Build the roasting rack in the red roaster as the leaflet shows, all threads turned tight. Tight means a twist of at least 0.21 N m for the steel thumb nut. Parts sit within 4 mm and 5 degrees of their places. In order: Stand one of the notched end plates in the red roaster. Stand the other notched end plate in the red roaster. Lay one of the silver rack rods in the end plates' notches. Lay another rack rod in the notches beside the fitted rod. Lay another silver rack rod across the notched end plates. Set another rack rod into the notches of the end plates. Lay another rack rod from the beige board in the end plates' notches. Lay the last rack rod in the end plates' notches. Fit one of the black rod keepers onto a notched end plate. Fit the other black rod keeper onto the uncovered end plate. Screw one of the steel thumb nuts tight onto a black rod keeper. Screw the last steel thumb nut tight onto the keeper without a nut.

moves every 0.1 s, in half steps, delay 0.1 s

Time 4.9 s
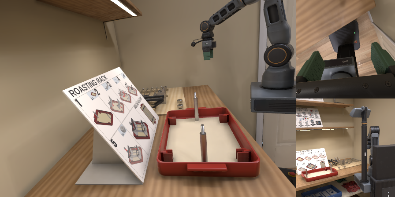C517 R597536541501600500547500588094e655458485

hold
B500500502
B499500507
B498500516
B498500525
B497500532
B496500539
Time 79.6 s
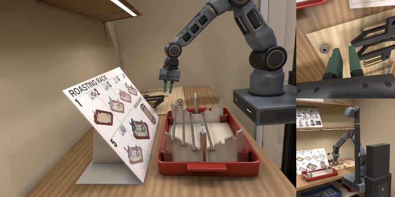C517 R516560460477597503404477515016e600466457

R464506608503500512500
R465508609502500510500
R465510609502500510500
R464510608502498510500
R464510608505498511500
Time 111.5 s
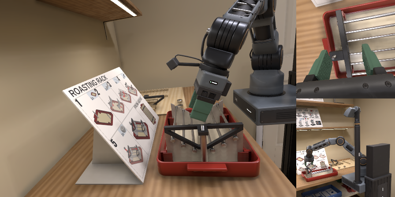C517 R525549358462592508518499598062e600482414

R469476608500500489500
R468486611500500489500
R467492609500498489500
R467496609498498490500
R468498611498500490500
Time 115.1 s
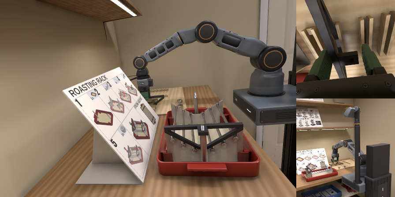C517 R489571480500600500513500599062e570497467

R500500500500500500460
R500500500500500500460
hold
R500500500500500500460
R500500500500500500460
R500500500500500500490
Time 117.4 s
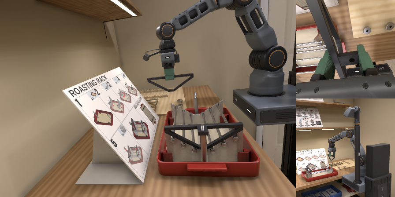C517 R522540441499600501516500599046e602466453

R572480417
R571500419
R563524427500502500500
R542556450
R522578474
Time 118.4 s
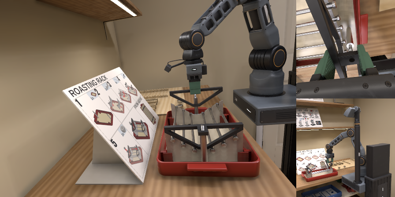C517 R541554419500600500518500598046e611463446

hold
R500508500
R500516500
R500522500
R500522500
R500522500501500502500
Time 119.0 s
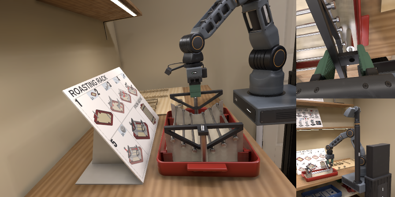C517 R541557419500600500518500598046e609463446

R500520500
R500518500
R500516500
hold
hold
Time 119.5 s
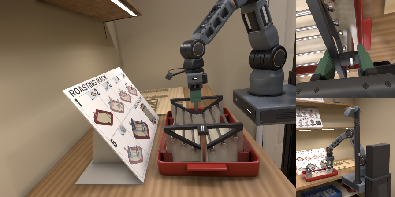C517 R541562419499600501518499598046e607464445

R500502500500500500511
hold
hold
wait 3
R500496500
R500482500
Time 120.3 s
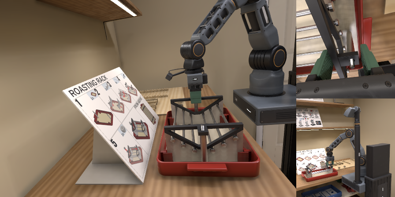C517 R541562419500600501518499598057e607464445

R500464500500498500500
R499444507500492500500
R497436514500484500500
R495446524500474500500
R493468531500466500500
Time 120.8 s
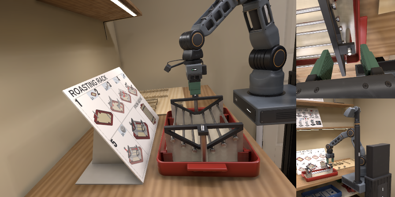C517 R541552420499600501512500599057e611462447

R491486532500464500500
R491494532502464499500
R493502531502462499500
R492508533500462500500
R492512533500464500500
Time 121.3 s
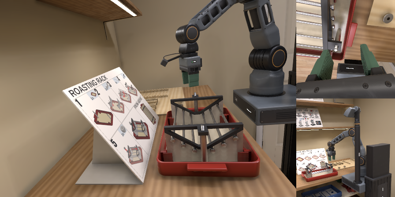C517 R539548428500600501480499598057e613461450

R494512533500464500500
R493516531502464499500
R493518531502464499500
R491520532500462500500
R492520533500462500500
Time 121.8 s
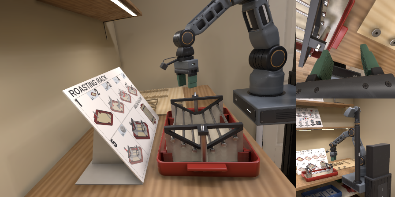C517 R537551436500600501449499586057e611462452

R494520533500464500500
R493522531500464500500
R493524531500462500500
R492526533500462500500
R492528533500464500500
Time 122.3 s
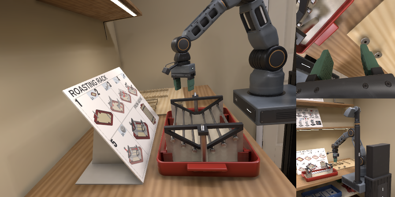C517 R535557445500600500423500564057e608463454

R494528533502464499500
R493530531502464499500
R493530531500462500500
R492532533500462500500
R494534533501464502500
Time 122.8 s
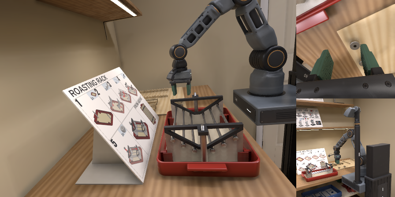C517 R533565453501600500406501535057e603465456

R493536531501466502500
R494536526500468500500
R494532522500476500500
R497526514500484500500
R500516506
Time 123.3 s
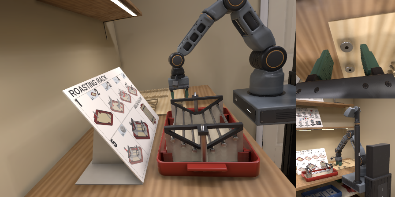C517 R532574461500600500400500507057e597469458

hold
hold
hold
R500516500
R499534498
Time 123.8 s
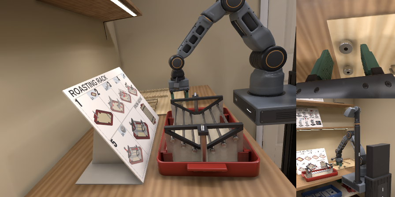C517 R532576462500600500400500503057e595469459

R499542498
R500536500
R501522502
hold
hold
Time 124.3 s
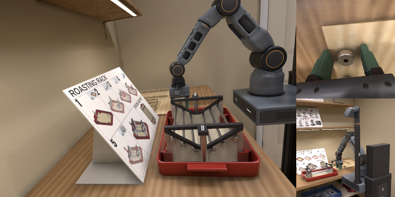C517 R532584461501600500400501503057e590473459

hold
R500500500500500500460
R500500500500500500460
R500500500500500500460
R500500500500500500460
R500500500500500500460
R500500500500500500465
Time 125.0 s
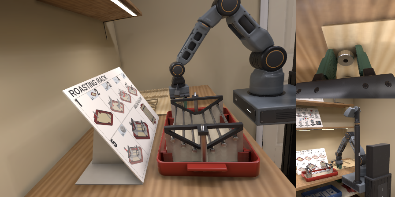C517 R532584461500600500400500503036e590473459

hold
hold
R501490497500498500500
R501474497500496500500
R503458490500488500500
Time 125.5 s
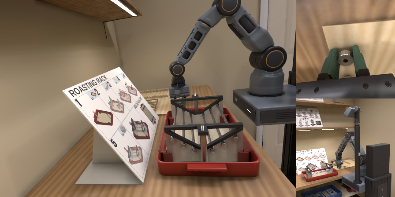C517 R532583461500600500400500503029e591472459

R505450481500478500500
R508450473500468500500
R508452471500464500500
R507458469500462500500
R507462469500462500500
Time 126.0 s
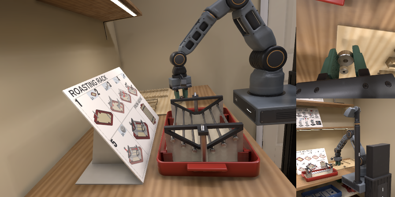C517 R533571456500600500402500479029e599467457

R509464468499462498500
R509466468499462498500
R509468468500462500500
R509470468500464500500
R507470469500464500500
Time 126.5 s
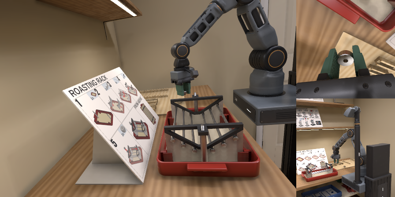C517 R535562447500600501415501447029e605464454

R507472469500462500500
R507474469500462500500
R509474468500462500500
R509476468500464500500
R509476470499464498500
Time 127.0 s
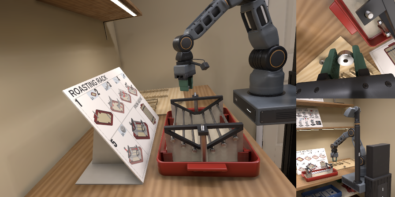C517 R537555439500600501438501421029e609462452

R508478471497462499500
R507480469498462501500
R509482468500462500500
R509482468500464500500
R507486469500464500500
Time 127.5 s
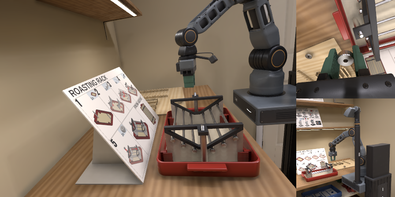C517 R539549431500600501468501405029e613461451

R507490469500462500500
R509496468500462500500
R508502471500466500500
R506512478500472500500
R503520486500482500500
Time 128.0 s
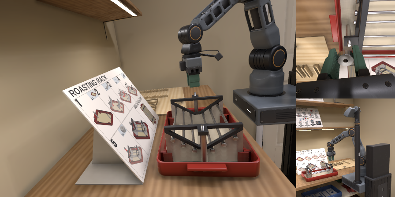C517 R541548423500600501500501400029e614461449

R503520492498490501500
hold
hold
hold
R498508501
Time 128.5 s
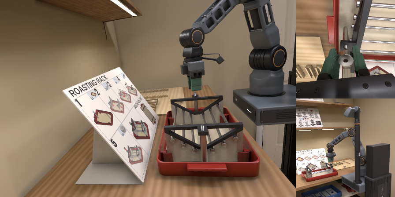C517 R542551421500600500507500400029e613462448

R498514501
R500518500
R500516500
R500514500
R500512500
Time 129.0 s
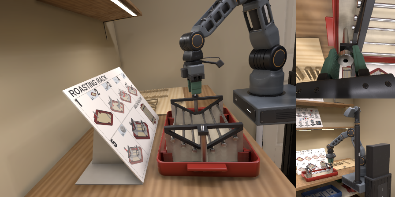C517 R542555421500600500507500400029e611462447

R500508500
hold
hold
R500502500500546500500
R500504500500592500500
R500504500500614500500
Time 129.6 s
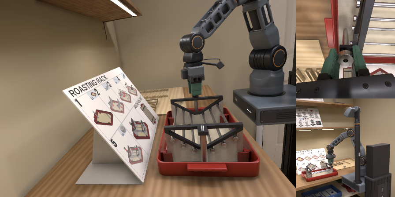C517 R542556421500600500495500400029e610463447

R500502500499614498500
R500502500499616498500
R500502500500616500500
R500502500500616500500
R500502500500614500500
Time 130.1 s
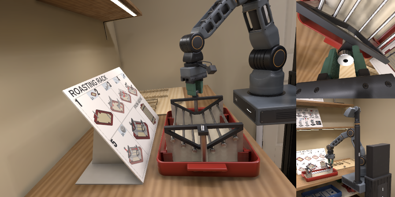C517 R542556421500600500412500452029e610463447

R500502500500614500500
R500502500500614500500
R500502500500616500500
R500502500500616500500
R500502500500614500500
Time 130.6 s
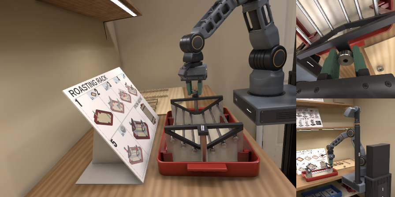C517 R542556421500600501414500551029e610463447

R500502500500614500500
R500502500500614500500
R500502500500614500500
R500502500500616500500
R500502500500616500500
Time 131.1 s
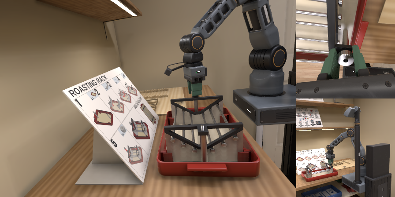C517 R542556421500600501499499600029e610463447

R500502500500614500500
R500502500500614500500
R500502500500614500500
R500502500500616500500
R500502500500616500500
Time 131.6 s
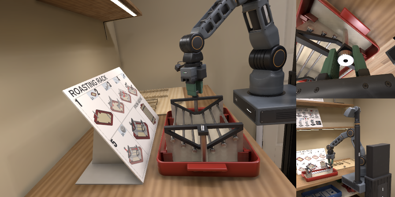C517 R542556421501600501585499553029e610463447

R500502500500614500500
R500502500500614500500
R500502500500616500500
R500502500500616500500
R500502500500606500500
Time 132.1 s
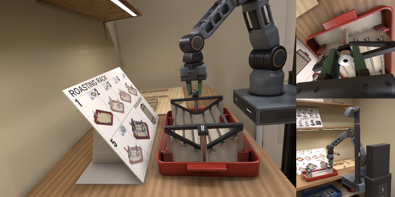C517 R542556421501600500589500453029e610463447

R500502500500568500500
hold
R500502500500504500500
hold
R500502500500500500510
R500502500500500500509
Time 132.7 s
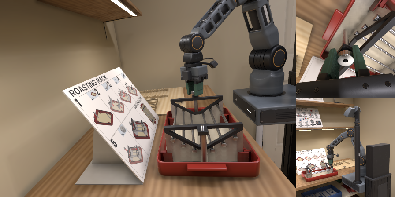C517 R542556421500600500554500416029e610463447

hold
hold
hold
hold
R500500500500492500500
R500500500500454500500
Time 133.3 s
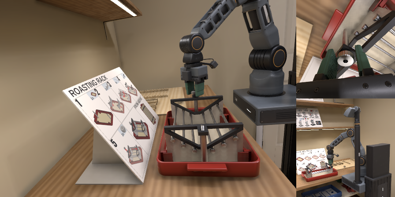C517 R542557421500600500554500416038e610463447

R500500500500410500500
R500500500500388500500
R500500500500384500500
R500500500500384500500
R500500500500384500500
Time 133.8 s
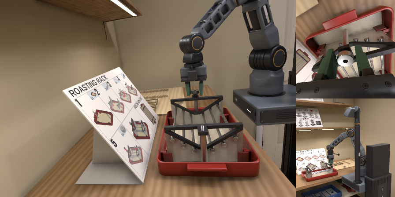C517 R542557421501600500597500474038e610463447

R500500500500384500500
R498500501500384500500
R501500502500384500500
R501500502500384500500
R500500500500384500500
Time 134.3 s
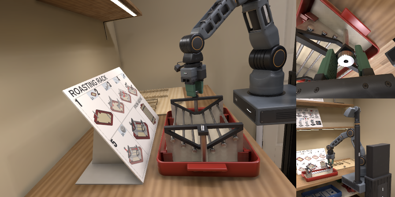C517 R542557421500600501571499571038e610463447

R500500500500384500500
R500500500500382500500
R500498500500384500500
R500498500500384500500
R500500500500384500500
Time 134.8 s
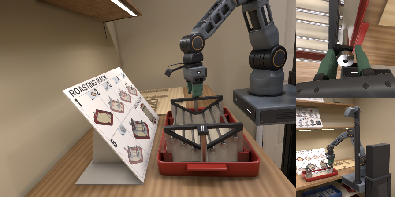C517 R542557421500600500474500597038e610463447

R500500500500384500500
R500500500500384500500
R500500500500384500500
R500500500500384500500
R500500500500384500500
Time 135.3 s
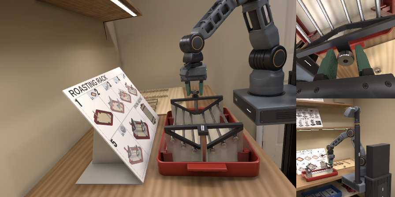C517 R542557421500600500404500526038e610463447

R500500500500384500500
R500500500501384502500
R500500500501382502500
R500500500500382500500
R501500502500392500500
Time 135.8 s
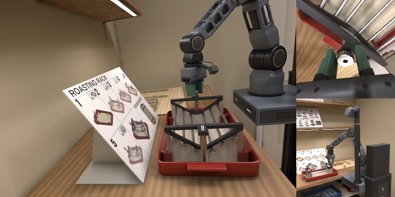C517 R542557421500600500429500429038e610463447

R499500503500432500500
R500500500500474500500
hold
R500500500500500500500
hold
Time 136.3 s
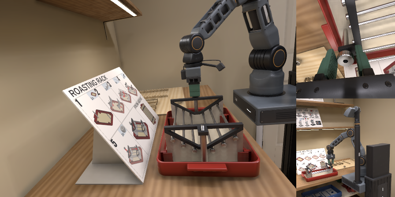C517 R542557421500600500474500404038e610463447

R500500500500500500462
R500500500
hold
hold
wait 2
R500500500500508500500
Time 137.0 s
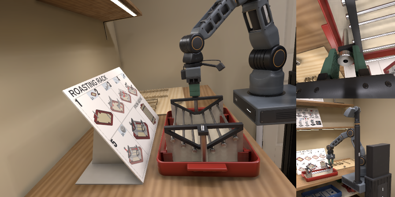C517 R542557421500600500474500404029e610463447

R500500500500546500500
R500500500500588500500
R500500500500612500500
R500500500500616500500
R500500500500616500500
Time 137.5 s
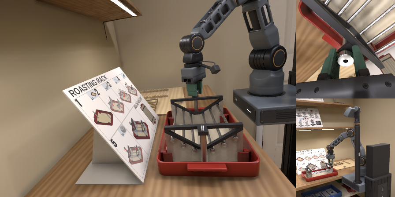C517 R542557421500600500422500438029e610463447

R500500500500616500500
R500500500500616500500
R500500500500616500500
R500500500500618500500
R500500500500618500500
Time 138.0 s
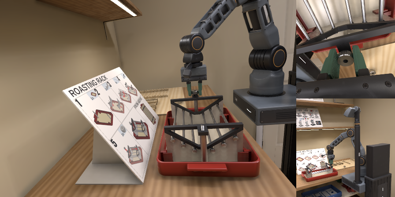C517 R542557421500600500407500536029e610463447

R500500500500616500500
R500500500500616500500
R500500500500616500500
R500500500500616500500
R500500500500616500500
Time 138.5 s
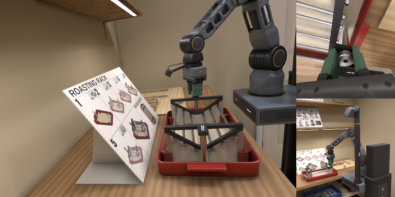C517 R542557421500600500485500599029e610463447

R500500500500618500500
R498500501500618500500
R498500501500616500500
R498500501500616500500
R500500500500616500500
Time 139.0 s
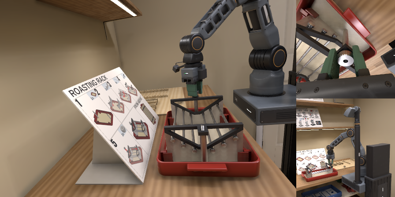C517 R542557421500600500578499563029e610463447

R500500500500616500500
R500500500500616500500
R500500500500616500500
R500500500500616500500
R500500500500618500500
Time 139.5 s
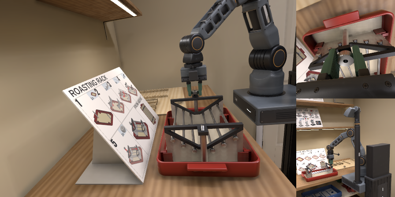C517 R542557421500600500593500464029e610463447

R500500500500610500500
R500500500500570500500
R500500500500528500500
hold
hold
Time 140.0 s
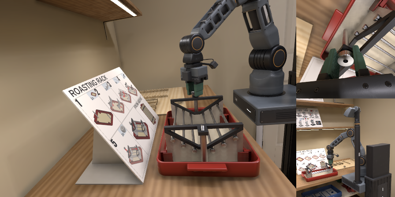C517 R542557421500600500554500416029e610463447

R500500500500498500510
R500500500500500500509
R500500500500500500500
hold
hold
hold
